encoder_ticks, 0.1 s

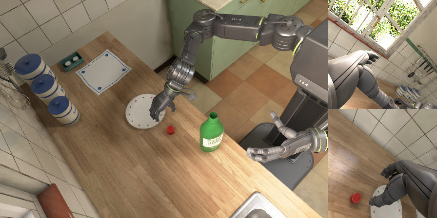R joints 75 69 -70 105 59 -72 49, 557 -350 172, 0 0 -100, 98 -19 0, 61, tips 13 4 105, 18 77 106, 3 78 105, -10 76 102, -24 79 90. L joints 69 39 -53 133 28 -57 138, 478 -26 401, 22 -97 -10, -98 -21 -4, 81, tips 12 26 94, 18 -104 95, 3 -104 96, -11 -104 93, -24 -99 77. Torso joints 792. Camera 779 56 964, -25 -46 -85, -76 64 -12
2903,2832,1248,3248,2719,1234,2608,61,13,4,105,18,77,106,3,78,105,-10,76,102,-24,79,90,2831,2486,1443,3562,2369,1401,3615,81,12,26,94,18,-104,95,3,-104,96,-11,-104,93,-24,-99,77,792

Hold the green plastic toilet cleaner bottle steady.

2874,2834,1235,3249,2694,1266,2624,46,14,19,104,18,68,106,3,72,105,-10,74,102,-24,76,91,2800,2518,1369,3496,2428,1559,3482,81,12,25,94,18,-103,95,3,-103,96,-11,-104,93,-24,-100,75,792
